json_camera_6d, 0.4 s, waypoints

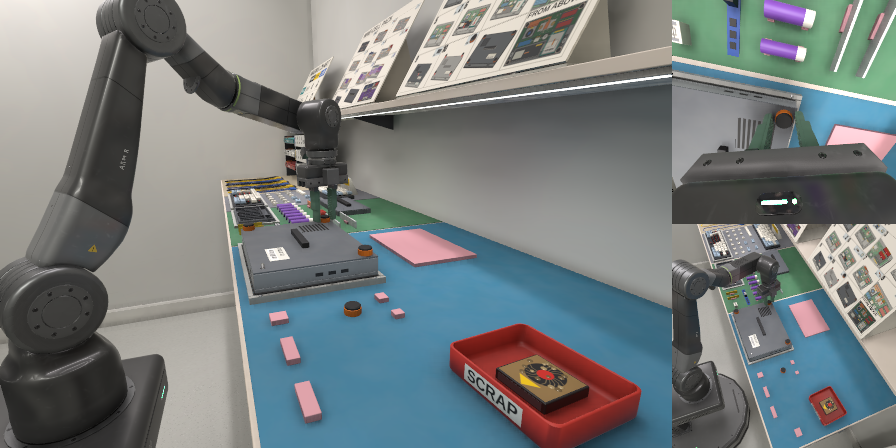R -27 -20 873, 3 97 24, 83 -16 54, 31. Base. Camera 256, -3 -97 -24
{"arm": {"position": [-0.027, -0.020, 0.873], "rotation": [-0.558, -0.184, 0.809, 0.829, -0.161, 0.535], "gripper": 0.031}, "base": [0.000, 0.000, 0.000]}

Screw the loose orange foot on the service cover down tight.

{"arm": {"position": [-0.027, -0.020, 0.874], "rotation": [-0.999, 0.033, 0.006, -0.002, -0.242, 0.970], "gripper": 0.031}, "base": [0.000, 0.000, 0.000]}
